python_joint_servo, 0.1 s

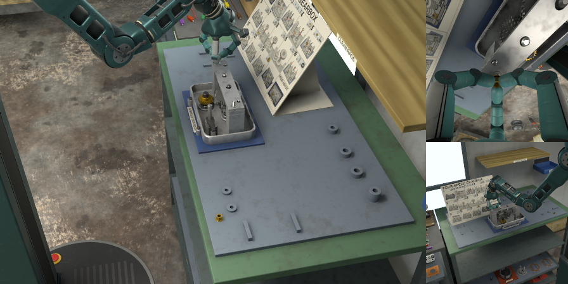R joints -28 26 87 -12 -75 -162, 531 218 1009, 0 1 -100, -99 -16 0, 8, tips 0 -13 135, 10 6 136, -10 6 136. Torso joints 829. Base. Camera 258 -1169 1941, 13 73 -66, 98 -19 -1
arm.servo_j([-0.492, 0.446, 1.521, -0.210, -1.303, -2.825])
arm.gripper.move(0.008)
arm.move_thumb(0.000, -0.013, 0.135)
arm.move_index(0.010, 0.006, 0.136)
arm.move_middle(-0.010, 0.006, 0.136)
torso.move(0.829)
base.move(0.000, 0.000, 0.000)

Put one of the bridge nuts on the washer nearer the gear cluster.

arm.servo_j([-0.492, 0.442, 1.500, -0.211, -1.279, -2.821])
arm.gripper.move(0.000)
arm.move_thumb(0.000, -0.007, 0.132)
arm.move_index(0.001, 0.000, 0.128)
arm.move_middle(-0.001, 0.000, 0.128)
